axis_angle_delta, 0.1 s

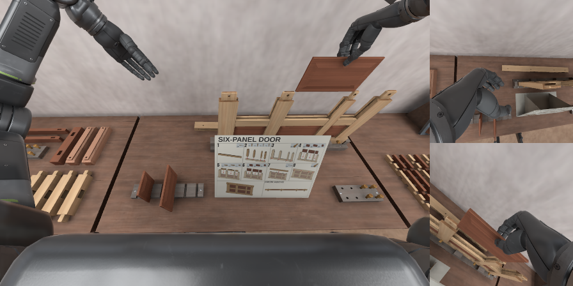R 517 -394 465, 4 -7 -100, 99 14 3, 4, tips 16 37 124, 22 56 125, 4 55 125, -12 53 121, -27 52 109. L 509 198 438, -35 -67 -65, -78 -18 61, 50, tips 15 -14 125, 21 -79 126, 4 -79 126, -12 -80 122, -27 -82 109. Base. Head 0 55. Camera 64 0 673, 57 0 -82, 0 -100 0

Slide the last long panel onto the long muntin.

right position: 0.0 0.0 -1.7; rotation: -0.82 -0.24 -0.52 0.3; gripper: 0.0; thumb: -0.2 1.7 -0.7; index: -0.1 -1.1 -0.5; middle: 0.0 -0.3 -0.1; ring: 0.1 -0.3 -0.1; little: 0.1 0.0 -0.1
left position: 0.0 0.0 0.0; rotation: -0.97 -0.20 0.12 0.1; gripper: 5.0; thumb: 0.0 0.0 0.0; index: 0.0 0.0 0.0; middle: 0.0 0.0 0.0; ring: 0.0 0.0 0.0; little: 0.0 0.0 0.0
base: 0.0 0.0 0.0
